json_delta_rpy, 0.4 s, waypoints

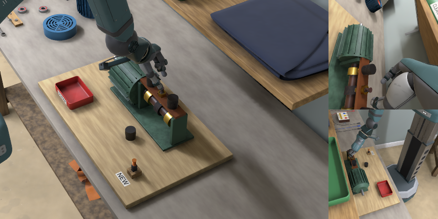R 652 5 1050, 23 -37 -90, 85 52 0, 24, tips 15 20 124, 15 74 126, 7 44 74. Camera -200 -739 1979, 56 48 -68, 67 -74 3

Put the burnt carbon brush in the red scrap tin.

{"arm": {"position": {"x": 0.1, "y": 0.2, "z": -17.8}, "grip": 0.16, "thumb": {"thumb_x": 0.0, "thumb_y": 4.0, "thumb_z": 0.0}, "index": {"index_x": 0.0, "index_y": -7.2, "index_z": -0.2}, "middle": {"middle_x": 0.0, "middle_y": 0.1, "middle_z": 0.2}}}
